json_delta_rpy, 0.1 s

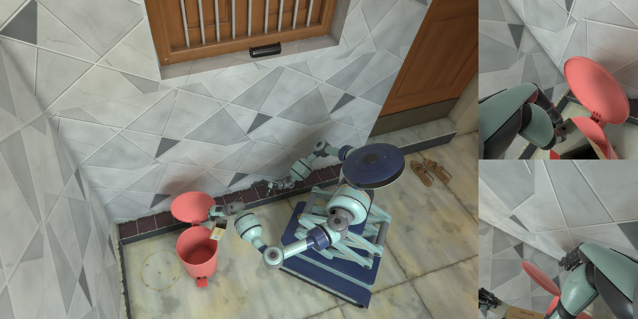R 549 0 458, 23 96 13, 97 -23 -4, 96, tips 15 -12 123, 21 105 124, 4 106 125, -13 107 122. L 668 351 589, 11 4 -99, -96 -25 -12, 0, tips 15 -39 124, 20 -51 126, 4 -52 124, -13 -50 121. Camera 150 1110 2301, 27 -55 -79, -89 -45 1

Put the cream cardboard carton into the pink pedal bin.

{"left": {"position": {"x": 13.2, "y": 17.8, "z": -3.2}, "rotation": {"roll": 0.2, "pitch": -0.7, "yaw": 1.4}}}
